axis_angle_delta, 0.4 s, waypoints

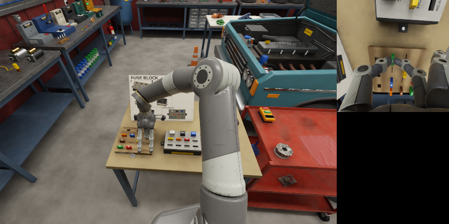R 601 140 54, -2 0 -100, -97 26 2, 2, tips 0 -14 175, 30 111 168, 0 11 177, -30 118 163. Camera 21 140 791, 70 -14 -70, -20 -98 0

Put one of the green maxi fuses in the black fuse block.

position: -0.4 -1.0 5.3; gripper: 0.0; thumb: 0.0 2.1 -1.0; index: 0.0 -0.2 0.1; middle: 0.0 -3.2 -1.8; ring: 0.0 -1.3 0.8
